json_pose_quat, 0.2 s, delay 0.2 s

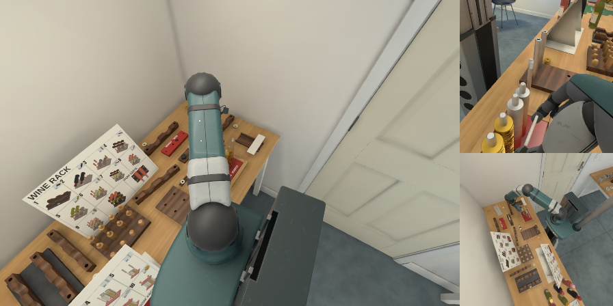R 254 -395 157, -53 -2 -85, 14 98 -12, 24, tips 15 20 124, 15 73 126, 6 45 63. Base. Head -65 55. Camera -30 107 940, 24 -52 -82, -91 -42 0
{"arm": {"position": [0.254, -0.395, 0.157], "rotation": [0.275, -0.084, -0.957, 0.037], "gripper": 0.024, "thumb": [0.015, 0.020, 0.124], "index": [0.015, 0.073, 0.126], "middle": [0.006, 0.045, 0.063]}, "base": [0.000, 0.000, 0.000], "head": [-1.141, 0.956]}

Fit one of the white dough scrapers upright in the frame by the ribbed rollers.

{"arm": {"position": [0.254, -0.395, 0.154], "rotation": [0.275, -0.084, -0.957, 0.036], "gripper": 0.010, "thumb": [0.016, 0.033, 0.122], "index": [0.016, 0.060, 0.123]}}
